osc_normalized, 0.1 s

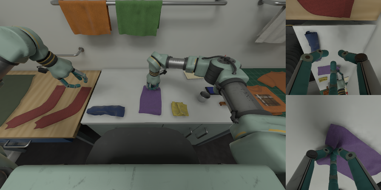R 572 -67 457, 11 0 -99, -99 -1 -11, 1, tips 0 -12 147, 4 4 147, -6 4 147. L 474 333 618, 25 -18 -95, 84 52 13, 30, tips 0 23 147, 20 -12 147, -20 -12 147. Base. Head 0 52. Camera 102 2 973, 62 0 -79, 0 -100 0

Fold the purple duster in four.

[0.002, -0.001, -0.003, 0.000, 0.000, 0.000, 0.82, 0.000, 0.000, 0.000, 0.000, 0.000, 0.000, 0.000, 0.000, 0.000, 0.000, 0.000, 0.000, 0.000, 0.000, 0.000, 0.58, 0.000, 0.000, 0.000, 0.000, 0.000, 0.000, 0.000, 0.000, 0.000, 0.000, 0.000, 0.000, 0.000, 0.000]
